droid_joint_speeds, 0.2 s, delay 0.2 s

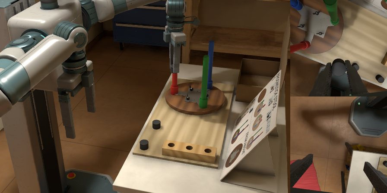R joints 99 81 -66 140 -63 109 -115, 330 -389 330, 0 1 -100, 2 100 1, 128. L joints 101 46 -92 126 100 -89 -69, 481 195 244, 0 -1 -100, 51 -86 1, 33. Torso joints 662. Base. Camera 776 -1236 944, -25 83 -50, 96 27 -2

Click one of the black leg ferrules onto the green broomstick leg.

[0.01, 0.00, 0.01, 0.00, 0.02, 0.01, 0.01, 0.00, 0.10, -0.13, 0.02, -0.76, 0.04, -0.21, -0.44, 1.00, -0.003, 0.000, 0.000, 0.00]
